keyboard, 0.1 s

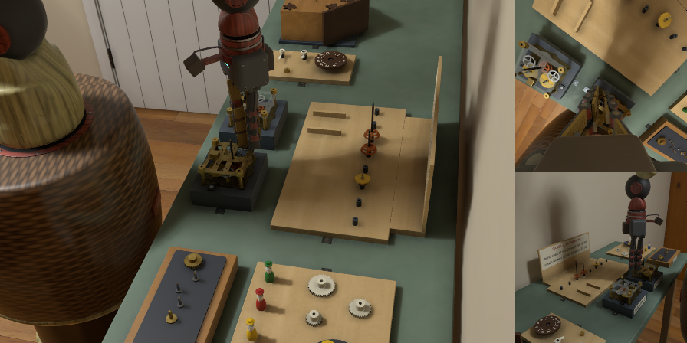R -63 670 892, 0 100 0, 40 0 -92, 9. Camera 744, -5 64 76, 100 8 0

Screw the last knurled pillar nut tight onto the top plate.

> e11 x2
